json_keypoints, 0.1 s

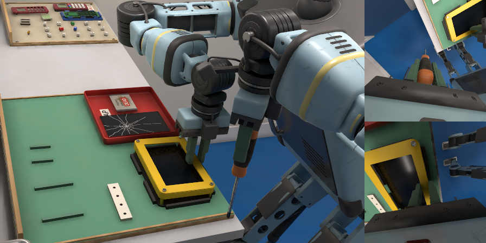R 323 -20 53, 4 0 -100, -100 -1 -4, 18. L 361 220 248, 0 -1 -100, -64 -77 1, 29. Base. Camera 758 813 708, -36 -78 -52, -93 35 13
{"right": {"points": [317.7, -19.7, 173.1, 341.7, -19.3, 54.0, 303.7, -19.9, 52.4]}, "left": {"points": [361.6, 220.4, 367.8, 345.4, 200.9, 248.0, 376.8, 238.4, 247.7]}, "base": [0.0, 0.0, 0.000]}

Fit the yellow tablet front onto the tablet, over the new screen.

{"right": {"points": [319.0, -20.0, 172.6, 334.2, -19.3, 53.2, 313.9, -19.6, 52.3]}, "left": {"points": [361.6, 220.4, 368.1, 354.6, 212.0, 248.2, 367.6, 227.4, 248.0]}, "base": [0.2, 0.1, 0.000]}
